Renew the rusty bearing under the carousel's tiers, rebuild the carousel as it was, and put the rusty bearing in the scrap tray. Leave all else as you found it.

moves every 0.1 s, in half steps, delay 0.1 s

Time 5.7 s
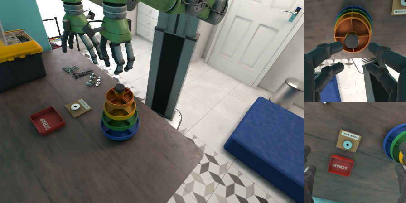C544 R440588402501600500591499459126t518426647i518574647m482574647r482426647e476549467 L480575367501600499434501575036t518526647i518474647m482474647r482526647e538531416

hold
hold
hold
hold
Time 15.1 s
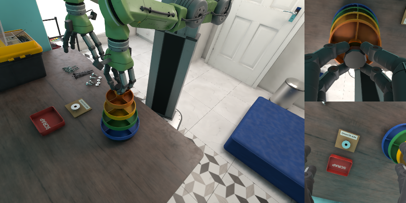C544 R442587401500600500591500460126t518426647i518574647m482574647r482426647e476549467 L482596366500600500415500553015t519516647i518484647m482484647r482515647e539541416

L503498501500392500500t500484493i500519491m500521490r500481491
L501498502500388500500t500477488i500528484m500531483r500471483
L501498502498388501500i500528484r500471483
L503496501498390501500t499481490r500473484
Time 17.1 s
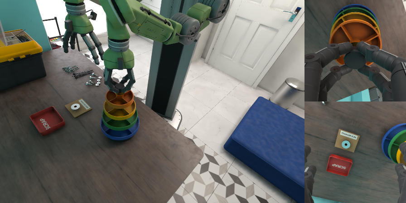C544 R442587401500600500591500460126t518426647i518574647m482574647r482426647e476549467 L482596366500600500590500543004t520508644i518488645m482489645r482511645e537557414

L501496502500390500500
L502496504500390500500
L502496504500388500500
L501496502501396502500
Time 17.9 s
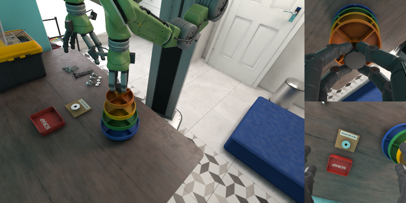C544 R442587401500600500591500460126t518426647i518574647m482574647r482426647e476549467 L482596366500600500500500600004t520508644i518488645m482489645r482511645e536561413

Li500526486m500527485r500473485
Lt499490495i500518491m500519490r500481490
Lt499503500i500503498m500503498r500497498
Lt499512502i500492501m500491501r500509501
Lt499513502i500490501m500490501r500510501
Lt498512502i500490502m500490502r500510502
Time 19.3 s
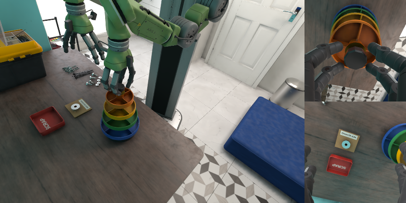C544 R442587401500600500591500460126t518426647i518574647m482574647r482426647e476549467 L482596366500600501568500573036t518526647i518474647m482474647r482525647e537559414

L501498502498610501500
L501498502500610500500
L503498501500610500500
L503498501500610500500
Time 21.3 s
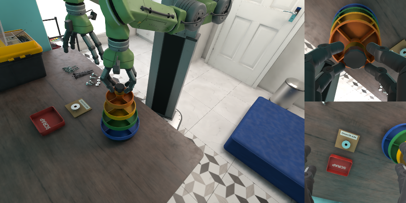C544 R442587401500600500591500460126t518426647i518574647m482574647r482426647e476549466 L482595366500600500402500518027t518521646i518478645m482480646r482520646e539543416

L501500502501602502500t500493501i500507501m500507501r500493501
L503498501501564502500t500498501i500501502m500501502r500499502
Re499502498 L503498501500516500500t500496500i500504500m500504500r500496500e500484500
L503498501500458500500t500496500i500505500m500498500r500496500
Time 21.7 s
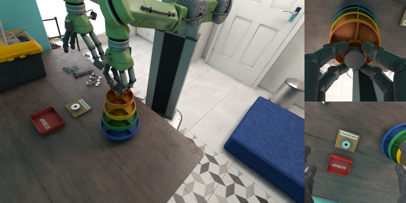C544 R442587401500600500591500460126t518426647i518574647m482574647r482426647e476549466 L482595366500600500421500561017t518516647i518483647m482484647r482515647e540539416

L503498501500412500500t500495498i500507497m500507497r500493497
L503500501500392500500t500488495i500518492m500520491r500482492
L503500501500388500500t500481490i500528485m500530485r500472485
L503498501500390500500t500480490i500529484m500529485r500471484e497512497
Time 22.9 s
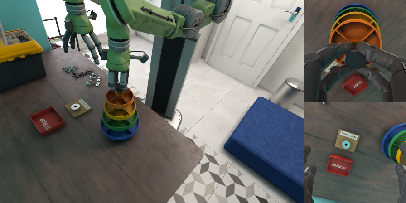C544 R442587401500600500591500460126t518426647i518574647m482574647r482426647e476549466 L482595366499600500517500401005t520509644i518488645m482489645r482511645e539550415

L503496501502390499500
L503496503500388500500
L502498504499388498500
L502498504502390499500
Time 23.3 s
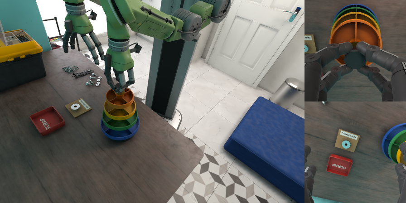C544 R442587401500600500591500460126t518426647i518574647m482574647r482426647e476549466 L481595366500600500584500447004t520509644i518488645m482490645r482511645e538554415

L503496503500390500500
L503496503500388500500
L502498504502388499500
L502498504502390499500e495504494
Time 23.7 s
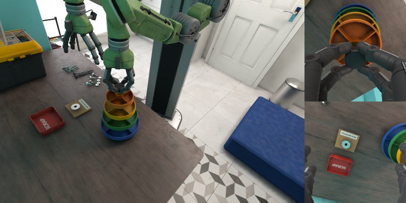C544 R442587401500600500591500460126t518426647i518574647m482574647r482426647e476549467 L482595366500600500596500527004t520509644i518488645m482490645r482511645e537557414

L502496504500390500500e498500495
L502496504500390500500
L502496504500388500500
L502496504500388500500
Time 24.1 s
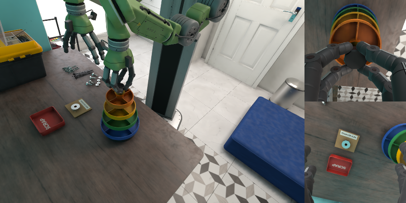C544 R442587401500600500591500460126t518426647i518574647m482574647r482426647e476549466 L482595366501600500546500589004t520509644i518488645m482490645r482511645e537558414

L502496504501396502500
L502496504501436502500
L502498504500478500500
hold
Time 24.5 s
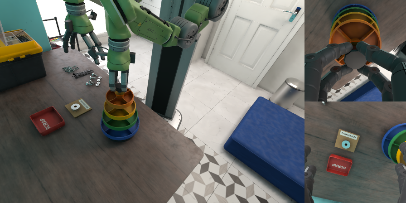C544 R442587401500600500591500460126t518426647i518574647m482574647r482426647e476549466 L482595366500600500497500600004t520509644i518488645m482490645r482511645e536560413

hold
Lr500473485
Lt499492496i500518491m500518491r500481490
Lt499503500i500503498m500502498r500497498
Lt499512502i500492501m500491501r500509501
Lt499513503i500490502m500489502r500511502
Lt498512503i500490502m500489503r500511502
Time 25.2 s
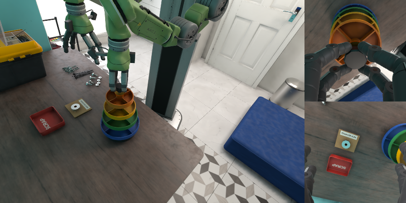C544 R442587401500600500591500460126t518426647i518574647m482574647r482426647e476549466 L482595366500600500497500600016t520516645i518484645m482485645r482515645e536559413

L501498502t499504501i500494501m500493502r500506501
Lt499500500i500499500m500499500r500501500
L503498501500508500500t500501500i500498500m500498500r500502500
L504500500500542500500t500503500i500497500m500497500r500503500
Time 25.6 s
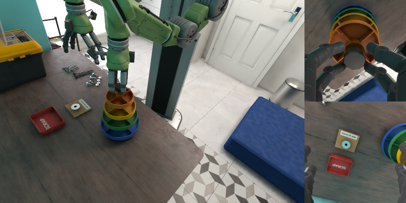C544 R442587401500600500591500460126t518426647i518574647m482574647r482426647e476549466 L481595366500600500498500600030t518523647i518477647m482477647r482523647e536559413

L504498500501582502500m500497500
L503496503501600502500
L503498503498602501500
L501498502498604501500
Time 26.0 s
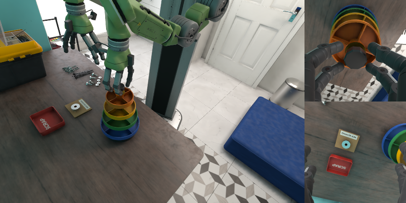C544 R442587401500600500591500460126t518426647i518574647m482574647r482426647e476549466 L482595366500600501555500584036t518526647i518474647m482474647r482526647e537558414

L501500502500604500500
L503498501500604500500
L503498501500602500500
L503498501501602502500
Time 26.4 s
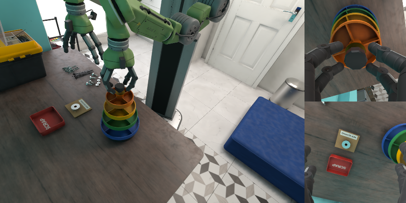C544 R442587401500600500591500460126t518426647i518574647m482574647r482426647e476549466 L481595366500600500598500521036t518526647i518474647m482474647r482526647e537555414

L503500503500604500500
L503498503500604500500
L501498502500602500500
L503498501500602500500
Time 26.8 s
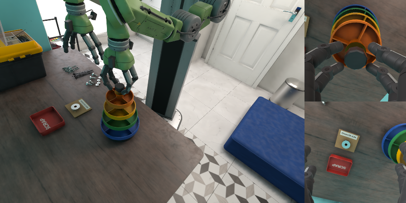C544 R442587401500600500591500460126t518426647i518574647m482574647r482426647e476549466 L481595366500600500585500447036t518526647i518474647m482474647r482526647e538552415

L503498501501604502500
L503498501499604503500
L503498501498602501500
L503498501500604500500
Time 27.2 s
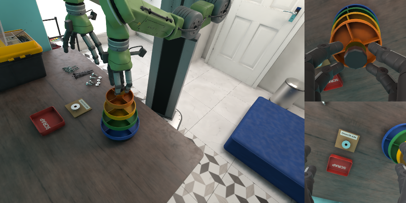C544 R442587401500600500591500460126t518426647i518574647m482574647r482426647e476549466 L482595366500600500523500403036t518526647i518474647m482474647r482526647e539550415

L502498504500604500500
L503500501500602500500
L503500501500602500500
L503498501499604503500
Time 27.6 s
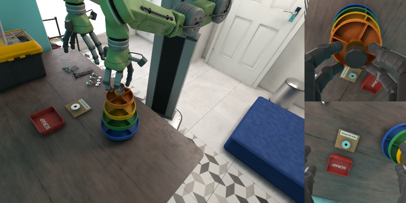C544 R442587401500600500591500460126t518426647i518574647m482574647r482426647e476549466 L482595366501600501448501415036t518526647i518474647m482474647r482526647e539546416

L501498502499604503500
L503498501500602500500
L503498503500602500500t500496500i500504500m500504500r500496500
L503498501500604500500t500496499i500505499m500506499r500494499
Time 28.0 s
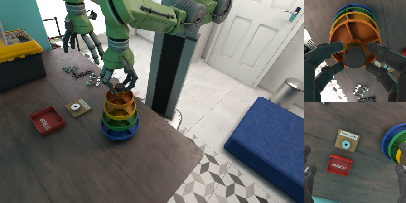C544 R442587401500600500591500460126t518426647i518574647m482574647r482426647e476549466 L481595366500600500403500476036t518526647i518474647m482474647r482526647e539543416

L501498502501604502500t500490497i500514496m500515496r500486496
L501496502501602502500t500496500i500504500m500504500r500496500
L503498501498596501500t500493501i500503501m500503501r500497501
L503498501498562501500t500498502i500496502m500496502r500499502
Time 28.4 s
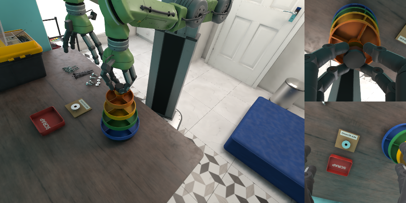C544 R442587401500600500591500460126t518426647i518574647m482574647r482426647e476549466 L481595366500600501413500550019t518518646i518483646m482483646r482517646e540539416

Re499502498 L503500501500514500500t500496500r500496500e500490500
L503500501500456500500i500503499m500504499r500497499
L503498501500412500500t500490496i500517494m500517494r500486494
L503498501500394500500t500484493i500525490m500525489r500479490
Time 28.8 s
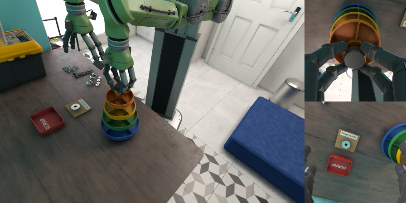C544 R442587401500600500591500460126t518426647i518574647m482574647r482426647e476549466 L481595366500600500411500545016t519514647i518483646m482483646r482514646e540540416

L503498501500390500500t500481491i500526488m500525488r500476488
L503498501500388500500t500480490i500527486m500524487r500476487
L503498501500388500500t499481490i500528485m500527485r500474485e497510497
L501496502500390500500
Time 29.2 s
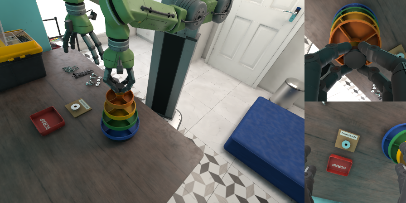C544 R442587401500600500591500460126t518426647i518574647m482574647r482426647e476549466 L482595366500600500406500465007t520510645i518487645m482489645r482510645e539543416

L501496502500388500500
L503496501500390500500
L503496501500388500500
L503496501500390500500
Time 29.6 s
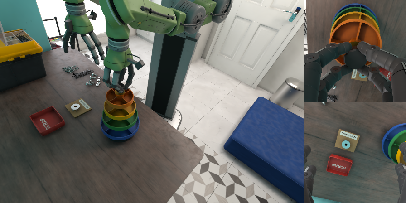C544 R442587401500600500591500460126t518426647i518574647m482574647r482426647e476549466 L482595366500600500463500407007t520510645i518487645m482490645r482510645e539547416

L503496503500390500500
L503496503502390499500
L502496504502388499500
L502496504500388500500
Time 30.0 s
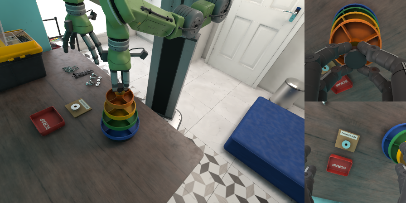C544 R442587401500600500591500460126t518426647i518574647m482574647r482426647e476549466 L481595366500600500544500410007t520510645i518487645m482490645r482510645e538551415

L502496504500390500500
L502496504500390500500
L502496504500390500500
L502496504500388500500
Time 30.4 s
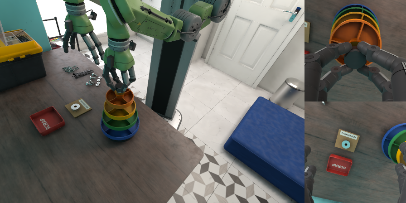C544 R442587401500600500591500460126t518426647i518574647m482574647r482426647e476549466 L482595366500600500596500472007t520510645i518487645m482490645r482510645e538554415

L502496504502390499500
L502496504502390499500
L502496504500390500500
L502496504500390500500
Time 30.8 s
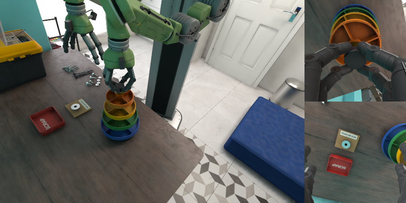C544 R442587401500600500591500460126t518426647i518574647m482574647r482426647e476549466 L482595366500600500585499552007t520510645i518487645m482490645r482510645e537557414

L502496504500388500500
L502496504500388500500
L500496504500396500500
L499496503500436500500
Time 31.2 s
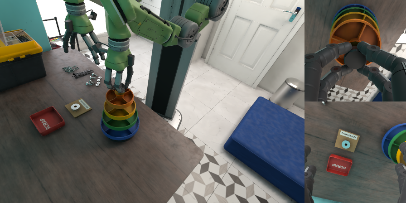C544 R442587401500600500591500460126t518426647i518574647m482574647r482426647e476549466 L482595366500600500519500598007t520510645i518487645m482490645r482510645e536560413

L499496503500478500500
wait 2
Lt499485492i500524487m500522488r500477488
Lt499495497i500512494m500510495r500490495
Lt499507501i500497500m500495501r500505501
Lt499511502i500492502m500489502r500511502
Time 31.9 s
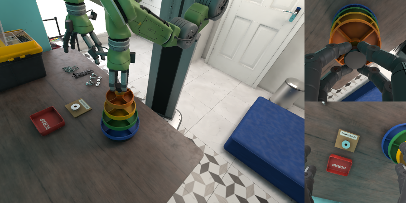C544 R442587401500600500591500460126t518426647i518574647m482574647r482426647e476549466 L482595366500600500500500600008t520511645i518487645m482489645r482511645e536560413

Lt498511502i500491502m500488502r500511502
Lt499508501i500492501m500489501r500510501
L503500503t499502500i500497500m500496500r500503500
Lt500499500m500501500
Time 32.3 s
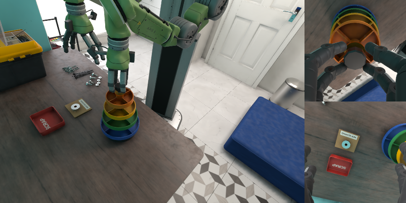C544 R442587401500600500591500460126t518426647i518574647m482574647r482426647e476549466 L481595366500600500501500600029t518523647i518478647m482477647r482523647e536560413

L504498500500524500500t500503500i500497500m500497500r500503500
L504498500500566500500m500497500
L503498503500596500500i500497500
L503498503500606500500
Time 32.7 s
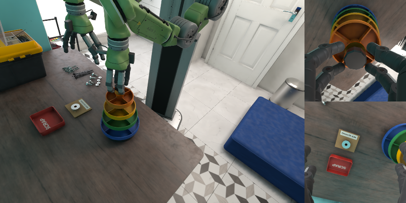C544 R442587401500600500591500460126t518426647i518574647m482574647r482426647e476549466 L482595366500600500532500595034t518526647i518475647m482475646r482525647e536559413

L501498502501606502500
L503500501501606502500
L503498501498606501500
L503498501498606501500
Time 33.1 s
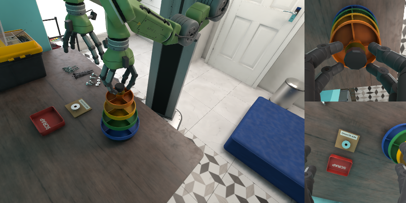C544 R442587401500600500591500460126t518426647i518574647m482574647r482426647e476549466 L482595366500600500590500543036t518526647i518474647m482474646r482526647e537557414

L501498502500608500500
L503498501500606500500
L503498501500606500500
L503500501500606500500
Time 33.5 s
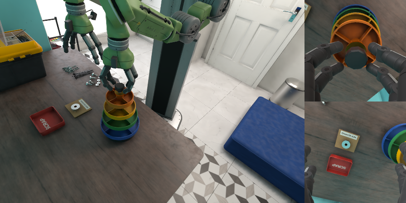C544 R442587401500600500591500460126t518426647i518574647m482574647r482426647e476549466 L481595366500600500594500465036t518526647i518474647m482474646r482526647e537554414

L503498501500606500500
L503498503501608502500
L503498503501608502500
L503498501498606501500
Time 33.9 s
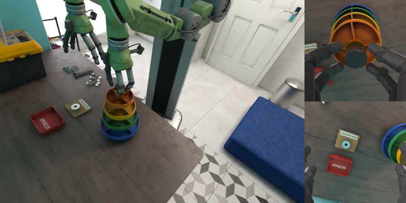C544 R442587401500600500591500460126t518426647i518574647m482574647r482426647e476549466 L482595366500600501540501408036t518526647i518474647m482474646r482526647e538551415

L501498502498606501500
L501498502500606500500
L503498501500606500500
L503500501500606500500
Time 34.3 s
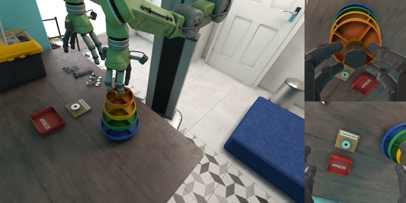C544 R442587401500600500591500460126t518426647i518574647m482574647r482426647e476549466 L481595366500600500462500408036t518526647i518474647m482474646r482526647e539548415

L503500503500606500500t500495500i500504500m500504500r500496500
L503498501499606503500t500493498i500509498m500508498r500492498
L503498501499606503500t500498500i500502500m500501500r500498500
L503498501500608500500t500495500i500505500m500504500r500495500
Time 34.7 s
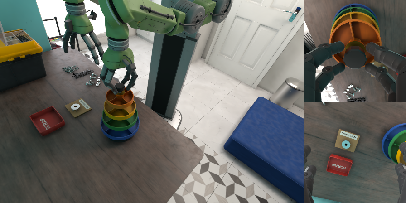C544 R442587401500600500591500460126t518426647i518574647m482574647r482426647e476549466 L481595366500600500407500463025t518521646i518479646m482479646r482521646e539545416

L502498504500582500500t500491501m500508501r500491501
L501498502500540500500t500495500i500505500m500510500
L503500501500488500500t500495500i500505500m500504500r500495500
L503498501500436500500t500498500i500501500
